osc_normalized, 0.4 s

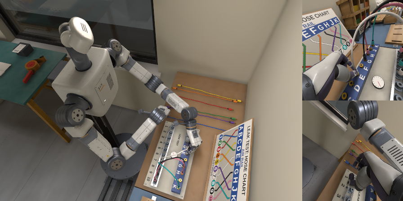R 382 69 115, -3 0 -100, 0 100 0, 13, tips 17 27 106, 17 67 108, 7 43 74, -10 40 66, -21 39 59. L 591 -83 79, -17 -35 -92, -74 67 -12, 0, tips 17 -40 123, 16 -56 125, 6 -45 63, -10 -43 56, -22 -41 51. Base. Camera 602 -540 1203, -24 54 -81, 95 30 -8

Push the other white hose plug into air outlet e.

[0.000, 0.000, 0.000, 0.000, 0.000, 0.000, 0.72, 0.000, 0.000, 0.000, 0.000, 0.000, 0.000, 0.000, 0.000, 0.000, 0.000, 0.000, 0.000, 0.000, 0.000, 0.000, 0.000, -0.002, 0.032, 0.000, 0.000, 0.000, 0.99, 0.000, 0.000, 0.000, 0.000, 0.000, 0.000, 0.000, 0.000, 0.000, 0.000, 0.000, 0.000, 0.000, 0.000, 0.000, 0.000, 0.000, 0.000]
